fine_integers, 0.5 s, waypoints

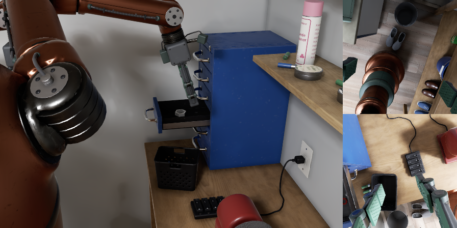R 494 -535 403, -2 -28 -96, -100 4 1, 60. L 507 -65 408, 0 0 -100, 0 -100 0, 138. Camera -489 -337 823, 89 -12 -44, -14 -99 -2
49428,-53499,40289,20253,-21035,2787,5975,50668,-6542,40821,-31415,-9,-2,13800

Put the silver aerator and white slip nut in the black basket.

63367,-52748,34483,25770,-13516,5253,5974,50646,-6531,40785,-31414,-11,1,13800
